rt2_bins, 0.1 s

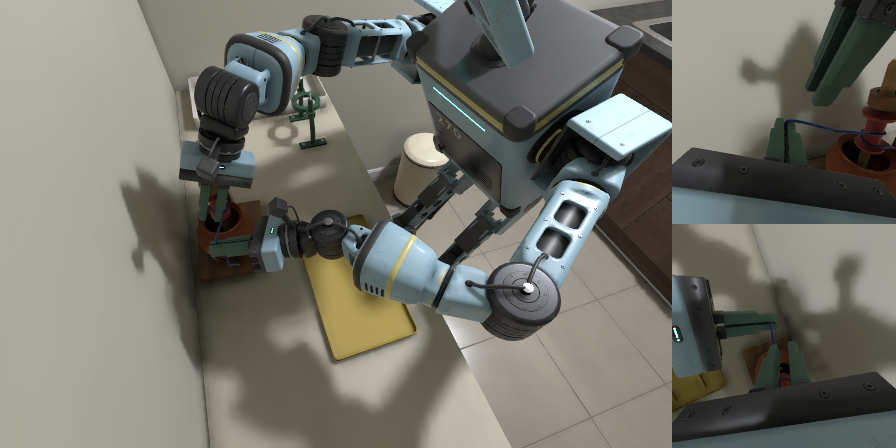R 727 -1 278, 42 16 -89, 88 -29 37, 14. L 740 44 232, 90 -42 -14, -44 -83 -35, 3. Base. Camera 716 418 765, -30 -49 -82, -88 48 3

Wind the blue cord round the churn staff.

0 126 128 125 129 130 124 196 128 128 128 128 128 128 255 128 128 128
